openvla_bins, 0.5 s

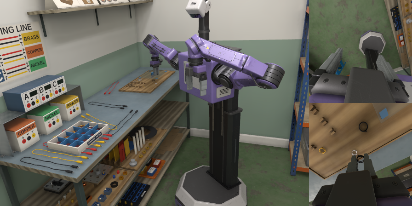R 17 -259 2309, 8 92 37, 71 -32 62, 20. L 195 -61 1218, 8 93 37, -47 -29 83, 94. Base. Camera 714, -8 -92 -37

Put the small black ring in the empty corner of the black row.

128 128 128 128 128 128 1 128 128 128 128 128 128 255 140 128 131
